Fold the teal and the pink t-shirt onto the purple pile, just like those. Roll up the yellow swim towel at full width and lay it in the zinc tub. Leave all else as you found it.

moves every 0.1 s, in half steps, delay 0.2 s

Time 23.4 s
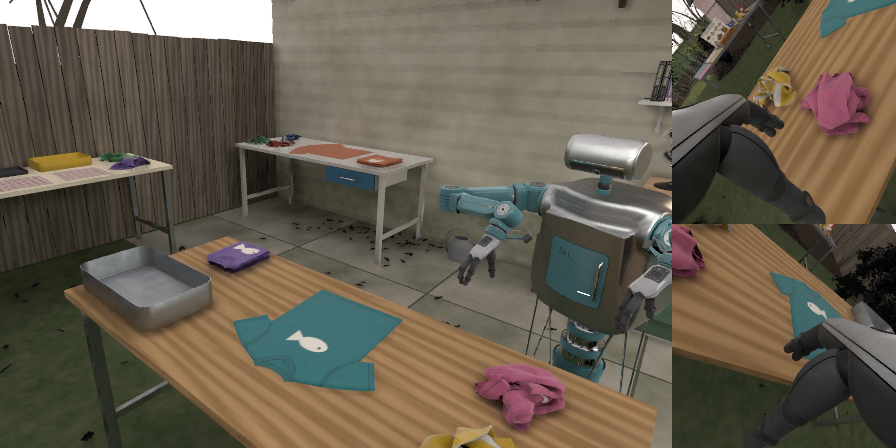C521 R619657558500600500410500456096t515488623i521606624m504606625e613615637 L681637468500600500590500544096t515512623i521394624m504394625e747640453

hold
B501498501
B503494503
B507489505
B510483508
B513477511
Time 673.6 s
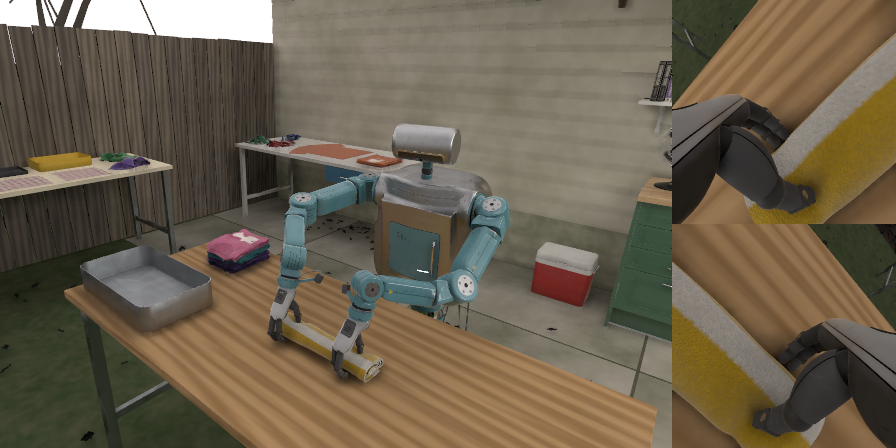C521 R472687527520595526442533425063t515508624i521585625m504585625e477618605 L516687491522595524563467571063t515493624i521415625m504414625e590646519

R503500503505500497500t500502500i500499500 L503500505505500497500i500502500
R503500503503500497500t500507500i500496500m500497500 L503500503503500497500t500493500i500506500m500503500
R503500503503500497500t500505500i500495500m500495500 L503500503t499496500i500504500m500505500
R503500503t500505500i500495500m500495500 L503502505501500498500t499496500m500502500
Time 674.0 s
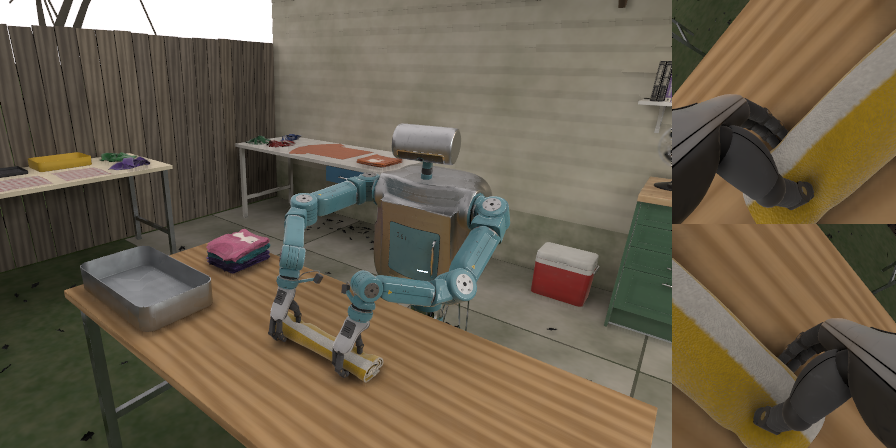C521 R472687528522593529443536426058t515510624i521583625m504583625e478618604 L517687492524593527562464570057t516489624i521418625m504416625e589645519

R505498504500500500500t500504500i500496500m500495500 L503502503500500500500t500490499i500506499m500504499
R503498505498500501500t500505500i500497500m500499500 L503500503t501484498i500510499m500505499
R503498505497500503500t500511499i500493499m500497499 L503498503497500503500t501485498i500510499m500506499
R503496503497500503500t501517497i500489498m500495499 L503496505494500505500t500488498i499508499m500506499
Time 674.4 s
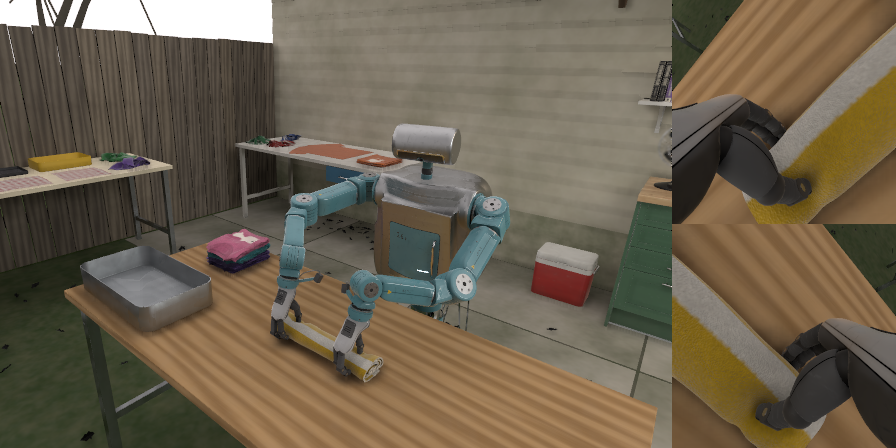C521 R473687529522593529443537426047t516515624i521577625m504578625e477618605 L518687493525593528562463569044t516481624i521424625m504421625e589645519

R503496503494500505500t501516497i500489498m500494499 L505496506494500507500t500490498i499507499m500506499
R503496505489500507500t500513497i500491498m500494499 L505496506492500506500t500491499i500507499m500505500
R503496505489500509500t500510498i499492499m500494499 L503496503489500509500t500491498i500507499m500505500
R503496505489500509500e486488519 L503496503489500509500t500491498i500508499m500505500
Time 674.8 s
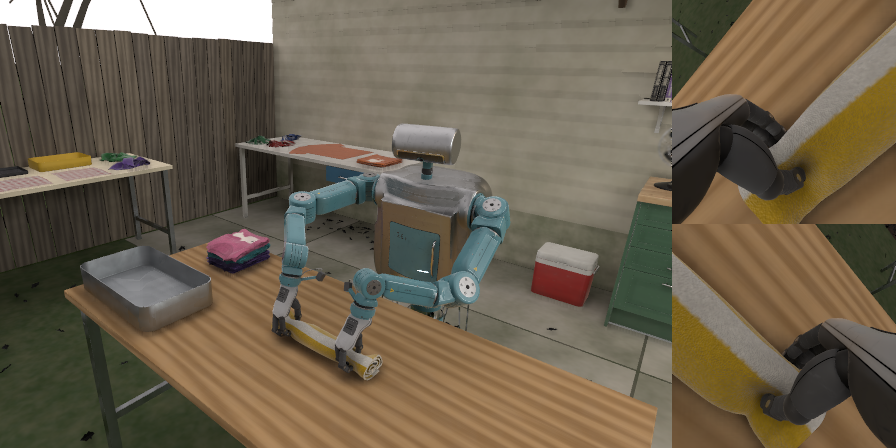C521 R474686529520595526442532425029t517527623i521570624m504573624e475617608 L519686494521595524563468571027t516471623i521431624m504428624e593648519

R503498503492500506500t499509498i500492499m500496500 L503498503494500507500t500490498i500508499
Rt499510498i500491499m500496500 Li500508498m500504499
Rm500496499 Lt501489497i500508498m500504499
Rt499511497i500491498m500495499 L500500500500500500500i499509498m500505499
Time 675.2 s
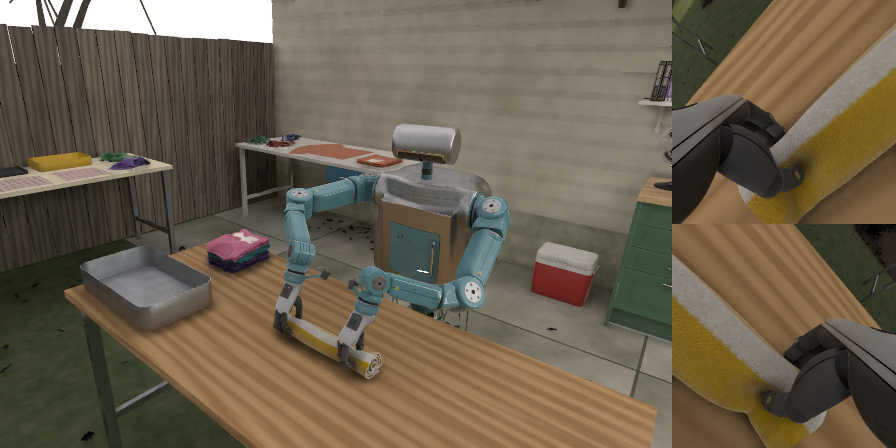C521 R474685530514597519441524423025t517528623i521568625m504570624e473615611 L519685494516597518564476572022t516469623i521433625m504431624e596651519

R500500500t499512497i500491498m500495499
hold
Rt499513497i500491498 Lt501489497i500509498
Rm500496499 Lt501488497
Ri499490497m500495499 Lm501504499
Rt499513496
R500500500 Li499509497
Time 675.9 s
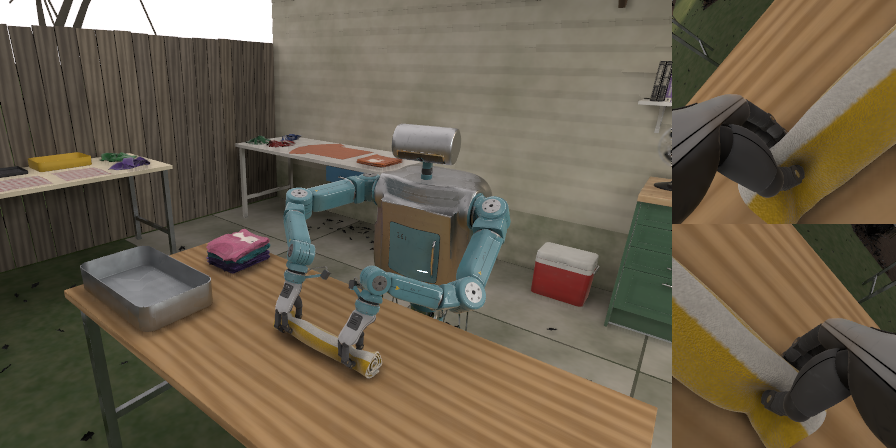C521 R474685530514597519440524423022t517529624i520566625m504567625e473615610 L519685494516597518564476573020t516469623i521435625m504434625e596651519

Lm500504499
hold
hold
Li500509498
hold
Lt501487497m500504499
hold
Li499510497
Lt501486496m500505499
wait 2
R500494500498500501500 L500494500497500503500
R500484500494500505500 L500486500494500505500i500511497
R498472499489500507500 L499474498491500508500
R497464497487500509500 L497464497489500509500
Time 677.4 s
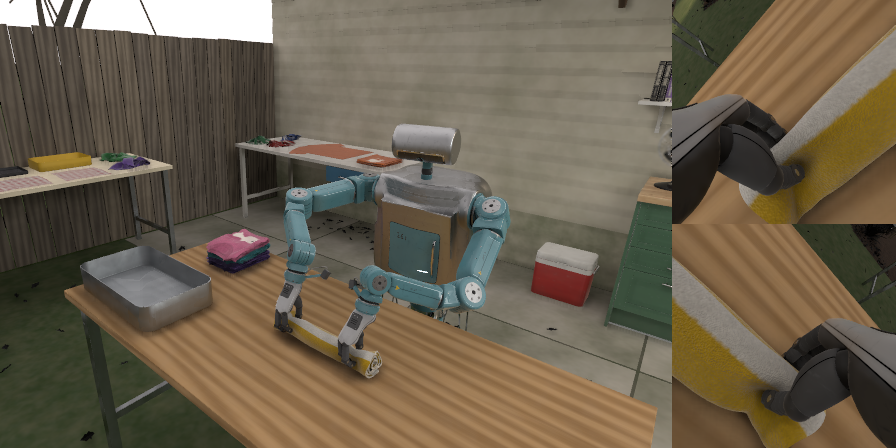C521 R474684530514597518440523423022t517529624i520566625m504566625e472614611 L519684494515597517565477573019t516469624i521435625m504434625e597651519

R495458494487498509500 L497458495486500511500m500505498
R493454494489498509500 L496454493489500509500
R494454492491500508500 L493454489491500510500
R491452489491500508500e498474506 L491452489491500508500
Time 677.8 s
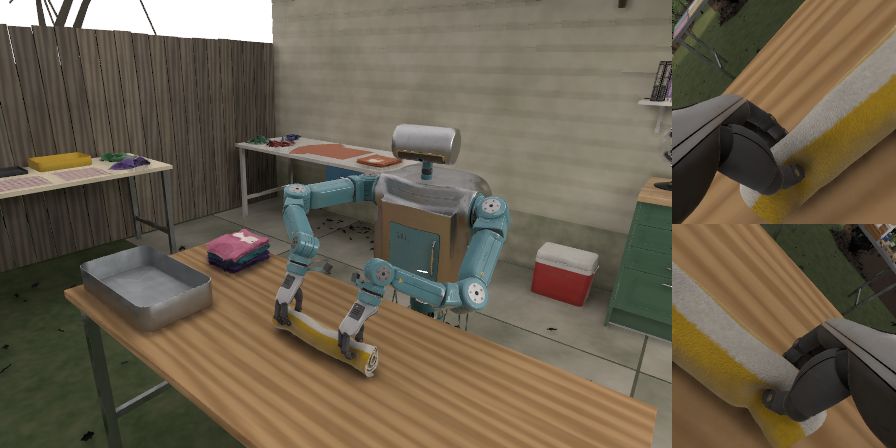C521 R473676529508599509440512421021t517530623i520566625m504566625e470611615 L518677493508599509566488574019t516469624i522435625m504435625e598651517

R489454488490500505500e499472504 L489454486491500508500
R489454486490500505500e499478504 L488454486491500508500
R488460486492500506500 L486458483492500506500
R486460483491500508500t499512497 L485460481492500506500
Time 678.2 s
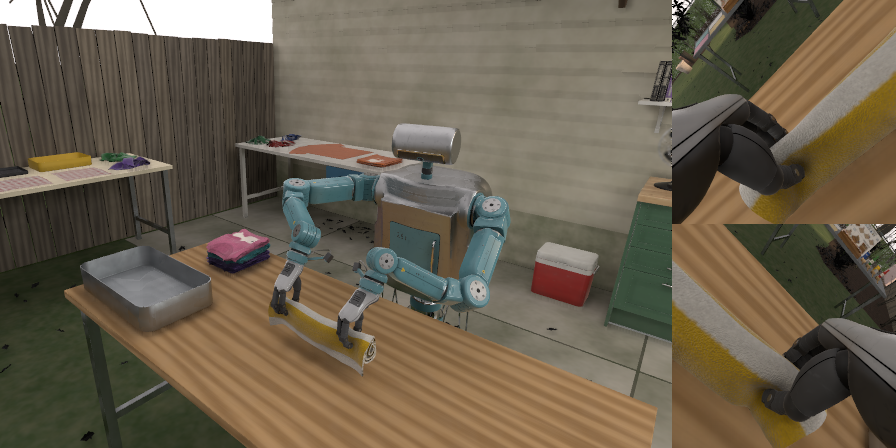C521 R471667526503600503439504421021t517530623i520566625m504567625e470606616 L516667490502600503567496575019t516468624i522435625m504435625e597647516

R486462483491500508500 L485462481491500508500
R485462481492500506500 L485464481491500508500
R483464478492500506500 L483466478491500508500
R482468478491500508500 L482468478491500508500
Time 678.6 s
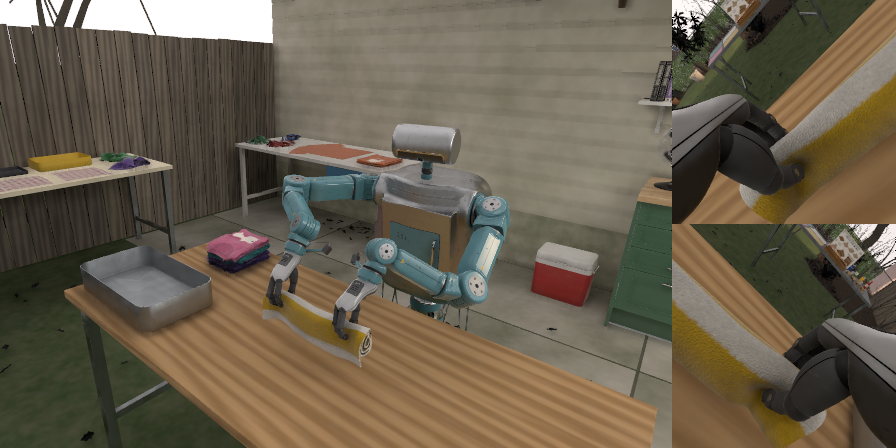C521 R468658523497600497439496421021t517530623i520566625m504567625e470603615 L512659486497600497566504575018t516468624i522435625m504435625e595643514

R480470477491500508500 L478468475491500508500
R479470473490498505500 L477470472492500506500
R477472470490498505500t499512497m500495499 L476472470492500506500
R475474472491500508500 L476474470491500508500
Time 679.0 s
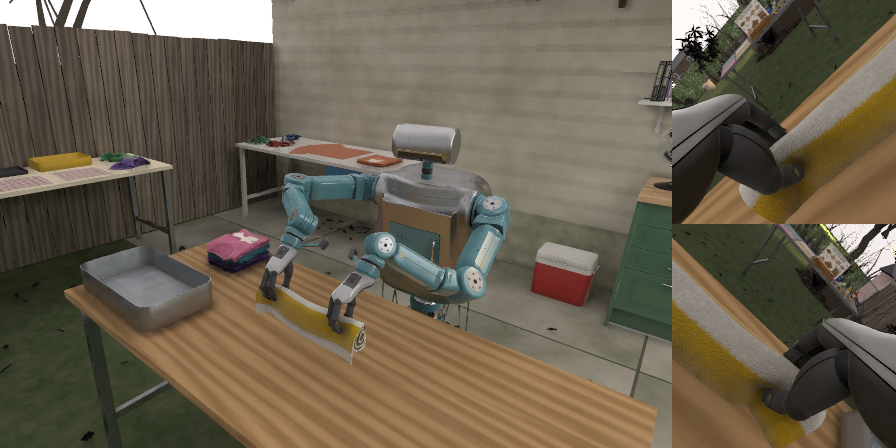C521 R464651517493599491439489421021t517530623i520566625m504567625e471602613 L508652481492599491566512574018t516468624i522435625m504435625e592639514

R477478472491500508500e511490484 L477476472491500508500e491478495
R480482475492500506500i500490497 L480482475494500507500
R483488480 L485488481494500505500
R489492486497500503500 L489492486
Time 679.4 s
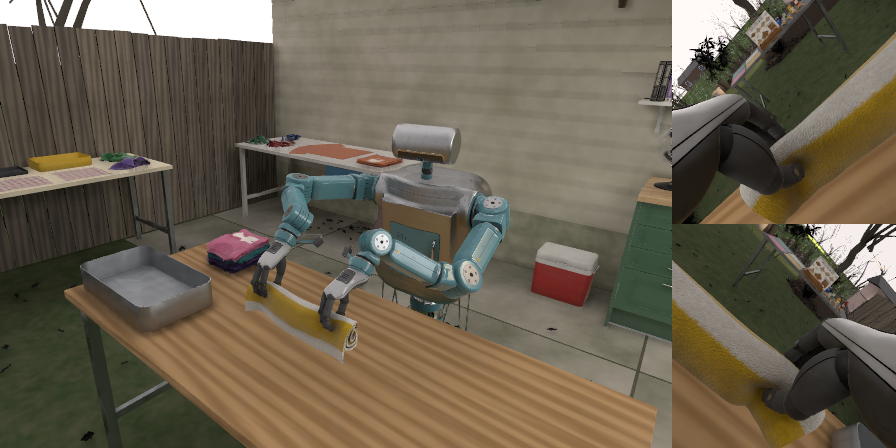C521 R459646511488598485440481422020t518531623i520566625m504566625e473600610 L503646475488598486565519573018t516468624i522435625m504435625e589634513

R496496493498500501500
L499498498
hold
hold
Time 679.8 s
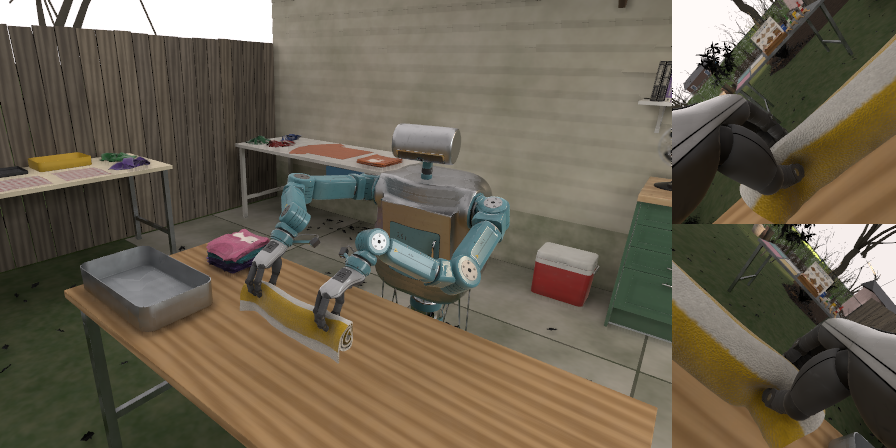C521 R457645509487598483440479422020t518531623i520566625m504566625e474601609 L501645472487598484565521573018t516468624i522435625m504435625e588633513

hold
hold
hold
hold
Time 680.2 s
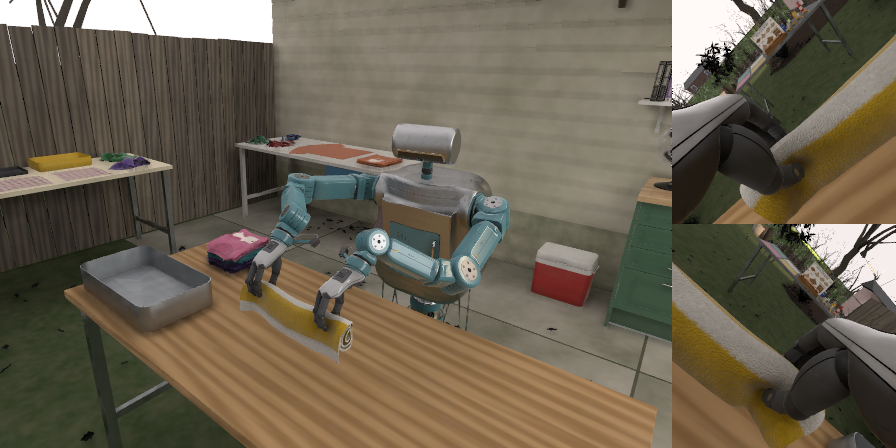C521 R457645509487598483440479422020t518531623i520566625m504566625e474601609 L501645472486598484565521573018t516468624i522435625m504435625e588633513

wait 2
B500498500
B500493500
B500486500
B500478500
B500472500
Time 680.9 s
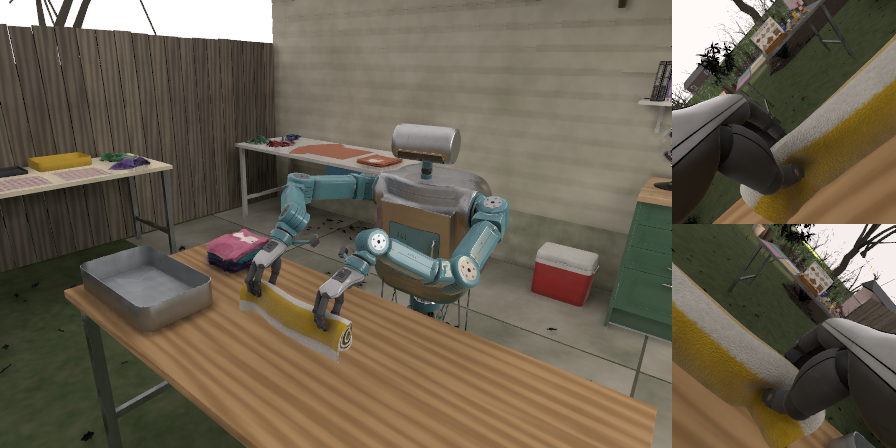C521 R456645510487598484440479422020t518531623i520566625m504566625e472601611 L500645473486598485565521573018t516468624i522435625m504435625e586633515

B501466501
B501460501
R498500501 B500455501
B500450501
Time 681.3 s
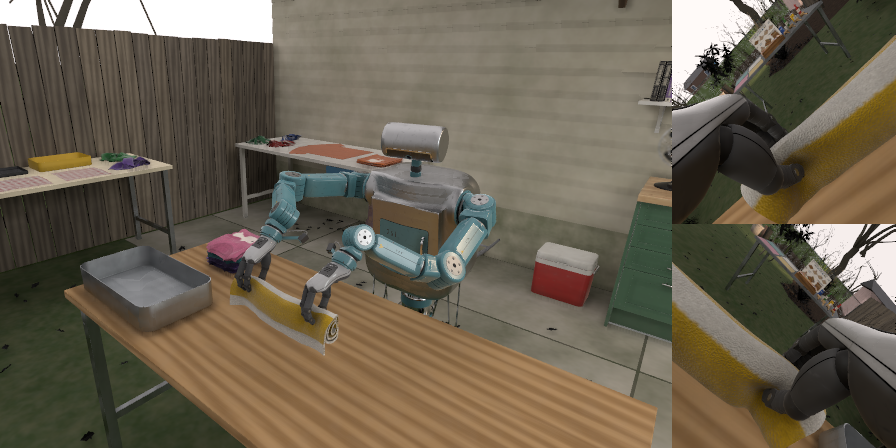C521 R444645519487598483441479422020t518531623i520566625m504566625e460601620 L488645483486598485565521573018t516468624i522435625m504435625e575633525

B501446501
B501441500
B501438500
B501435501
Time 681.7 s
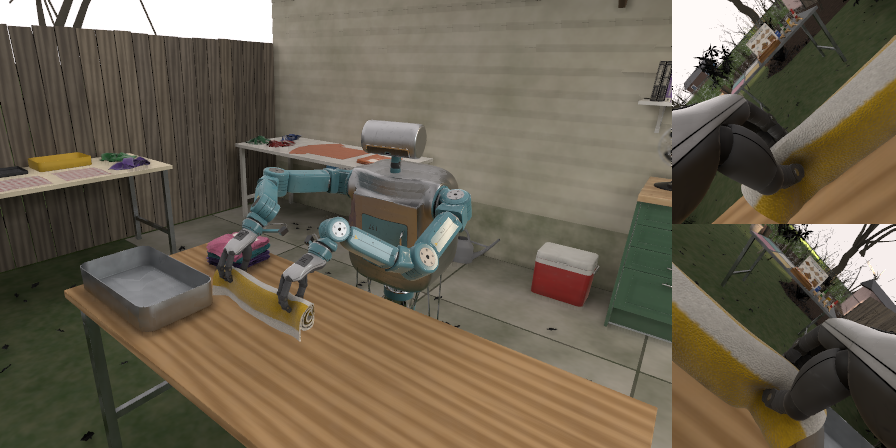C521 R428645532487598483441479422020t518531623i520566625m504566625e442601635 L472645496486598484565521573018t516468624i522435625m504435625e557633540

B500432501
B500430501
B501429501
B501429501
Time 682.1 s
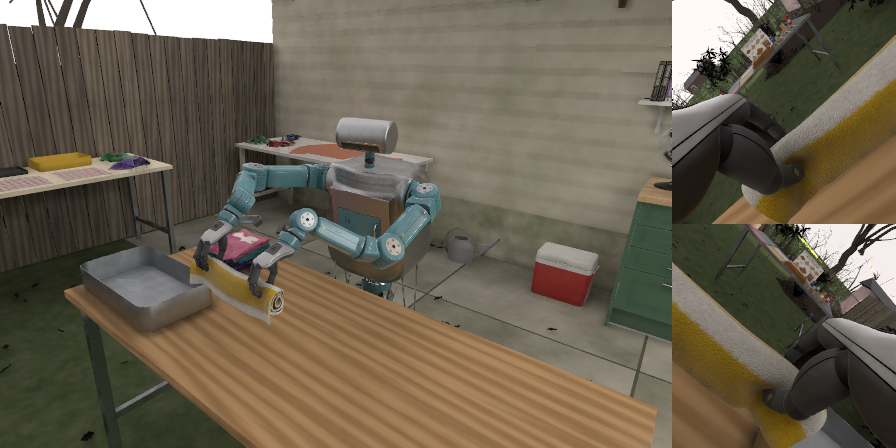C521 R405645550487598483441479422020t518531623i520566625m504566625e419601654 L450645514487598485565521573018t516468624i522435625m504435625e534633559

B501429501
B501430501
B501431501
B501433501
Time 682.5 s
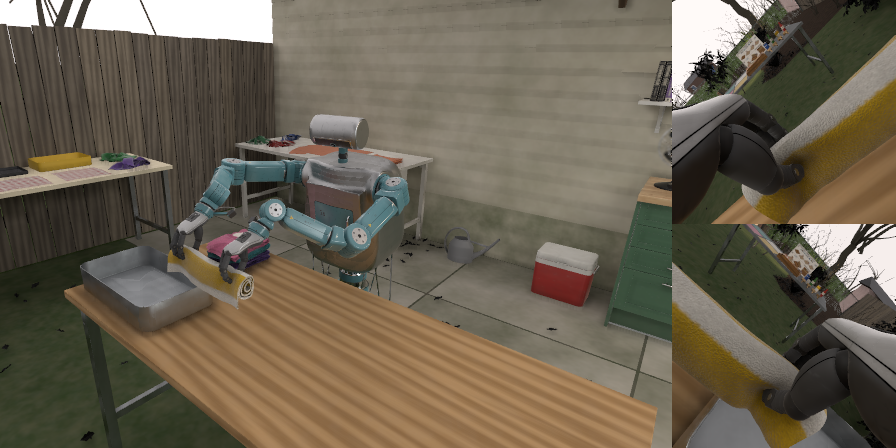C521 R381645570487598483441479422020t518531623i520566625m504566625e394601673 L425645534487598484565521574018t516468624i522435625m504435625e510633578

B501436501
B500439501
B500443501
B501447501
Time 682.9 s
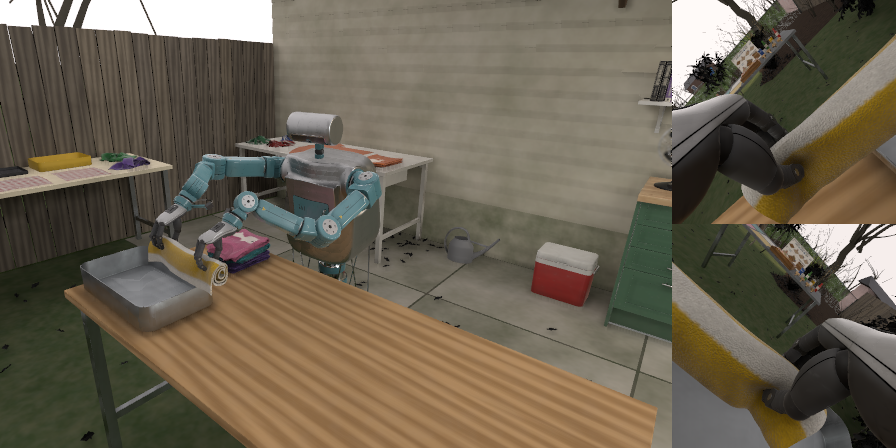C521 R358645588488598483441479422020t518531623i520566625m504566625e372601691 L403645552487598484564521574018t516468624i522435625m504435625e488633596

B501452500
B500457500
B500463501
B500468501
